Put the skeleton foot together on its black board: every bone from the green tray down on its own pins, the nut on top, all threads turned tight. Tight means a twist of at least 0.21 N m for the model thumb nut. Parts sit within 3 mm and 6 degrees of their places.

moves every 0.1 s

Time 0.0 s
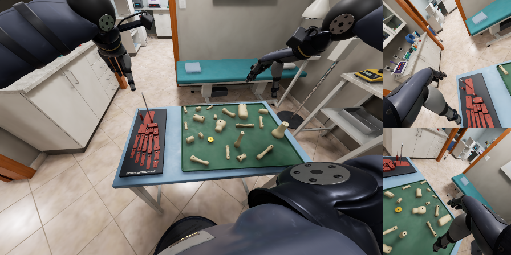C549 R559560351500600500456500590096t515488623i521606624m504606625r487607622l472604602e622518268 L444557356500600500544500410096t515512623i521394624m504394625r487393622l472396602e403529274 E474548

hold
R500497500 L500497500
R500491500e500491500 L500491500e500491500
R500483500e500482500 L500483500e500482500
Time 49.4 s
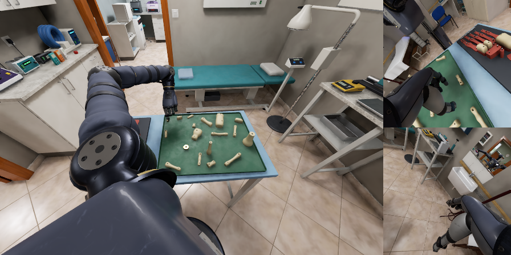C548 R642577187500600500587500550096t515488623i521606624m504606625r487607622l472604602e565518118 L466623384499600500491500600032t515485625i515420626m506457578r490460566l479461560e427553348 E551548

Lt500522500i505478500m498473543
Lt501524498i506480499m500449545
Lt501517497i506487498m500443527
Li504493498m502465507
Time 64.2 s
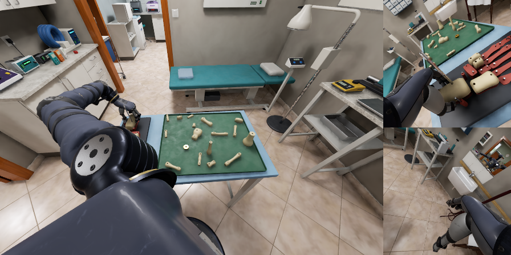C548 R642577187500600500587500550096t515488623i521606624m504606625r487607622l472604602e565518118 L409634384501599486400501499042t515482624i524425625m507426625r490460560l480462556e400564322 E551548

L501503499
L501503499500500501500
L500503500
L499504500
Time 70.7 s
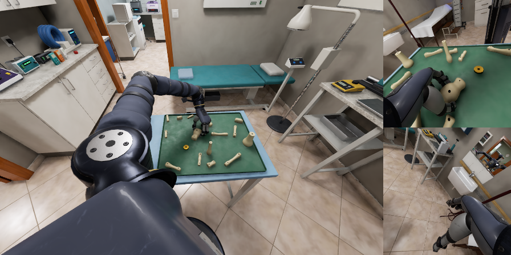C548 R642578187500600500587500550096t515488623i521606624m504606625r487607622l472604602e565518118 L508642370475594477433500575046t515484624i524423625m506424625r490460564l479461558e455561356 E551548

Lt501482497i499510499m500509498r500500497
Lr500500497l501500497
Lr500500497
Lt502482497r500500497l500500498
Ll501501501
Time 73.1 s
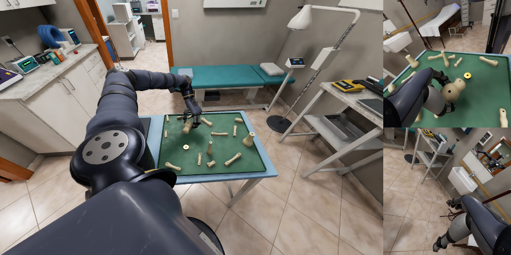C548 R642578187500600500587500550096t515488623i521606624m504606625r487607622l472604602e565518118 L493626371478594474424500565045t514484624i524423626m506425625r491460559l480462557e435555351 E551548

L448469505499487500500
L448469506500487500500
L447470506500487501500
L446471506499487501500e467505473
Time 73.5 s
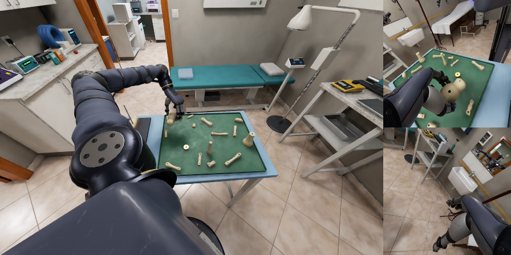C548 R642578187500600500587500550096t515488623i521606624m504606625r487607622l472604602e565518118 L470613374484594470413501549045t514484624i524423626m506425625r491460559l480462557e416554340 E551548

L446472506499486500500e471508473
L445474507499486500500e476509476
L444476506499487501500e482508481
L444477506499487501500
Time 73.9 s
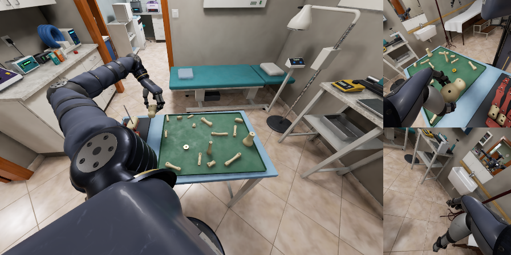C548 R642577187500600500587500550096t515488623i521606624m504606625r487607622l472604602e565518118 L450603376490594467405501532045t514484624i524423626m506425625r491460559l480462557e405558329 E551548

L444477507500486501500
L444478507499486501500e492491491
L445480506499487500500e494482494
Re500500500 L451484505500488501500e498480497
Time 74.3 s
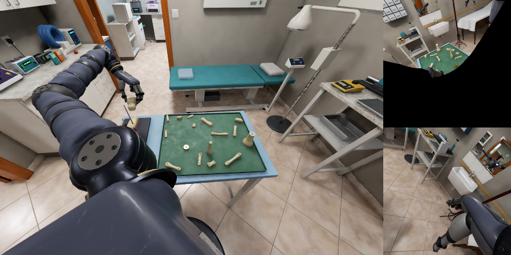C548 R642577187500600500587500550096t515488623i521606624m504606625r487607622l472604602e565518118 L423593378498594465400502510045t514484624i524423626m506425625r491460559l480462557e401555324 E551548

L467497504500492501500e500487500
L483510503500496501500e501494502
L495510503e502497502
L499504501
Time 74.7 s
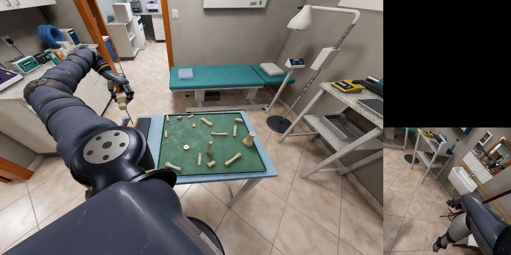C548 R642578187500600500587500550096t515488623i521606624m504606625r487607622l472604602e565518118 L413594379501594465400501501045t514484624i524423626m506425625r491460559l480462557e401552324 E551548

hold
hold
L501501500
L501503501
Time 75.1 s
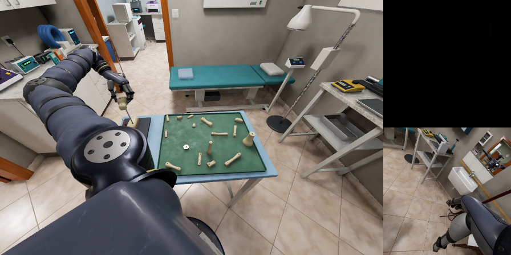C548 R642577187500600500587500550096t515488623i521606624m504606625r487607622l472604602e565518119 L413594379500594465400501502045t514484624i524423626m506425625r491460559l480463557e401552324 E551548

L501504501499500500500
L501504500
L501504500
L500503500
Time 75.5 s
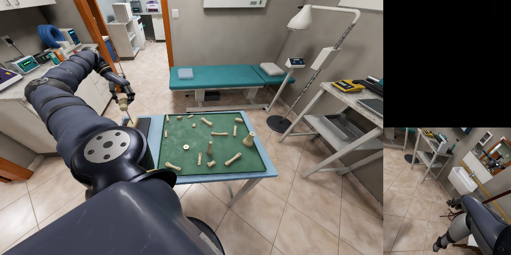C548 R642577187500600500587500550096t515488623i521606624m504606625r487607622l472604602e565518118 L414596380500593464400501502045t514484624i524423626m506425625r491460559l480463557e401552324 E551548

L500502500
L500502500
L500503500
L500503500
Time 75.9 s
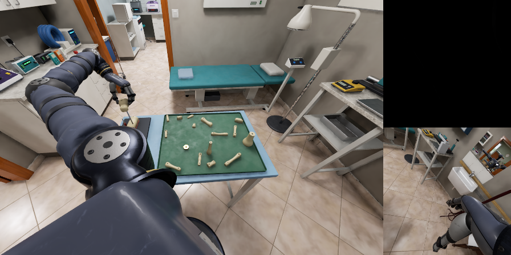C548 R642577187500600500587500550096t515488623i521606624m504606625r487607622l472604602e565518118 L413597380500593464400501502045t514484624i524423626m506425625r491460559l480463557e401552325 E551548

hold
hold
hold
L500502499
L499504499
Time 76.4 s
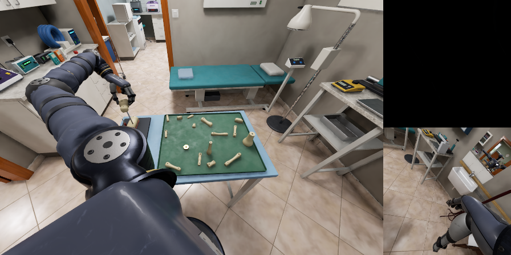C548 R642577187500600500587500550096t515488623i521606624m504606625r487607622l472604602e565518118 L413598380500593464400501502045t514484624i524423626m506425625r491460559l480462557e401552325 E551548

L499505500
L500505500
L501504500
L500503500
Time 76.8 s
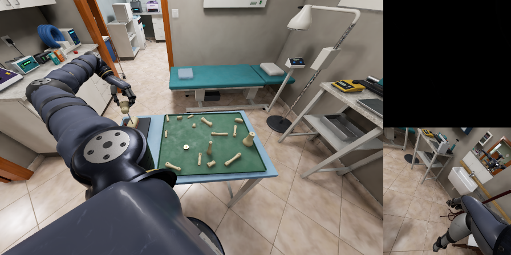C548 R642577187500600500587500550096t515488623i521606624m504606625r487607622l472604602e565518118 L413600380500593464400501501045t514484624i524423626m506425625r491460559l480463557e401552325 E551548

L500502500
hold
hold
hold
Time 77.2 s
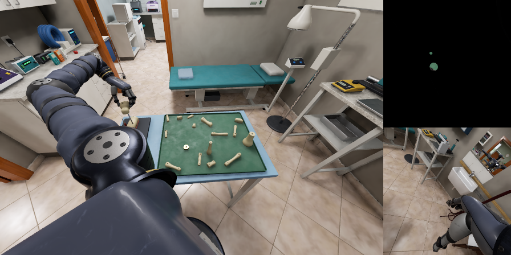C548 R642577187500600500587500550096t515488623i521606624m504606625r487607622l472604602e565518118 L413601380500593464400501501045t514484624i524423626m506425625r491460559l480463557e401552325 E551548

L500505500
L500511499
L500514500
L500515500
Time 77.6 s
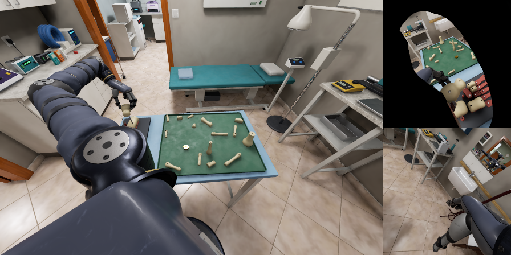C548 R642577187500600500587500550096t515488623i521606624m504606625r487607622l472604602e565518118 L413605380500593464400501502045t514484624i524423626m506425625r491460559l480462557e401553325 E551548

L500517500
L500519500
L500521500
L500522500
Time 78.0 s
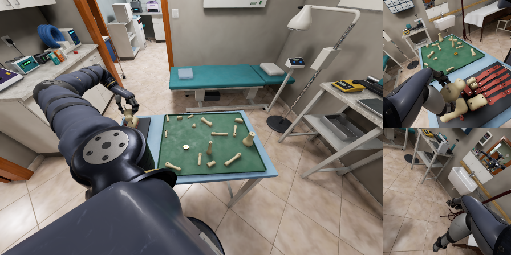C548 R642577187500600500587500550096t515488623i521606624m504606625r487607622l472604602e565518118 L413614380500593464400501502045t514484624i524423626m506425625r491460559l480462557e402554327 E551548

L500523500
L500523500
L500521500
L500518500500500500500
